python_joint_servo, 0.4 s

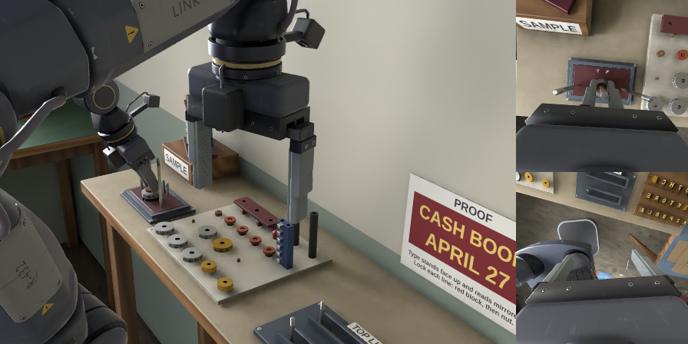R joints -5 -24 1 103 -20 102 3, 232 -306 300, 0 0 -100, 0 -100 0, 110. L joints 1 31 -1 101 -23 25 -5, 558 209 41, 40 -13 -91, -32 -95 0, 19. Torso joints 489. Camera -198 -657 567, 72 56 -41, 62 -79 0
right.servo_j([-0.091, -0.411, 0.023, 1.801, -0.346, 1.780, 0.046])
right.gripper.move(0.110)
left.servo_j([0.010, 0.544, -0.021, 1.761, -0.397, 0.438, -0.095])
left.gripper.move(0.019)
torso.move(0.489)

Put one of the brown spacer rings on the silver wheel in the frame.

left.servo_j([0.011, 0.547, -0.023, 1.763, -0.399, 0.434, -0.095])
left.gripper.move(0.041)
